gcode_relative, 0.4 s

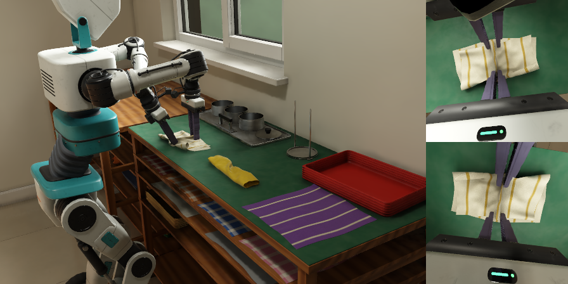R 477 -20 17, 0 0 -100, 5 100 0, 20. L 380 -15 17, 43 -2 -90, -5 -100 0, 6. Base. Camera -401 -1705 702, 46 81 -35, 86 -51 -5

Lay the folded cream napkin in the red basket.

T1 G91 G1 X11.4 Y0.4 Z2.5 A0.1 B-0.2 C-0.1 S48.5
T2 G91 G1 X0.0 Y0.0 Z0.0 A0.0 B0.0 C0.0 S7.1
